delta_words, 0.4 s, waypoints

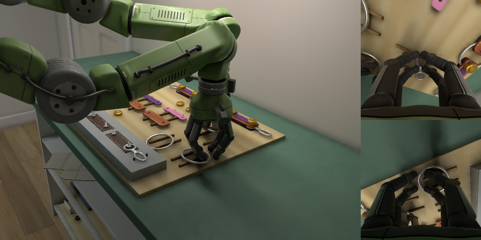R 73 414 700, -1 100 0, -97 -1 -25, 13, tips 19 -15 147, 18 14 147, -18 13 146, -18 -14 146. L 96 407 822, 0 100 0, 47 0 88, 1, tips 19 7 146, 18 -10 147, -18 -10 147, -18 10 147. Base. Camera 442, 1 43 90, 100 -2 0

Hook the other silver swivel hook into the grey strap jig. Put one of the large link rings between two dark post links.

R down 1 away 1 tipaway 0 close 11t500506500i500495500m500496501r500505500 L right 0 ccw 1 close 1t500493497i500513494m500514494r500487494 B500500500
